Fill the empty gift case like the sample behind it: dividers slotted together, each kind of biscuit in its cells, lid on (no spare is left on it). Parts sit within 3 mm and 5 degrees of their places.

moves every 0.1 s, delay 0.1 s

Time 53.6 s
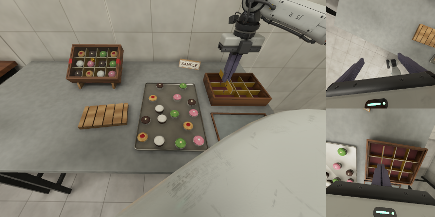C550 R565590366500600493600500500002e611535312 L382558279500600500583500555128e383504205 E467549

R500512500
R500510501
R499505503
R499504502503500500500
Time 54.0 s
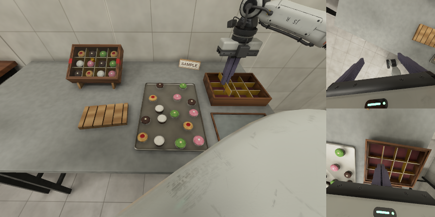C550 R565593366500600493600500500002e611535312 L382558279500600500583500555128e383504205 E467549

R500505500506500500500
R500506499505500500500
R500507499502500500500
R500510500501500500500
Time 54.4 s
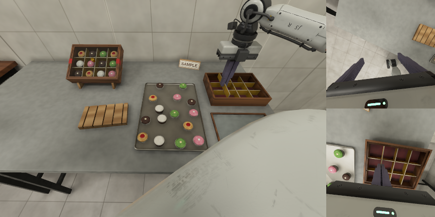C550 R565596366500600499600500500002e613537310 L382558279500600500583500555128e383504205 E467549

R500511500
R500510500
R500508500
hold
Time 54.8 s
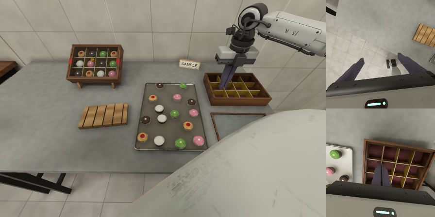C550 R565600366500600500600500500002e614538310 L382558279500600500583500555128e383504205 E467549

R500501500
hold
hold
R500500500500500500522
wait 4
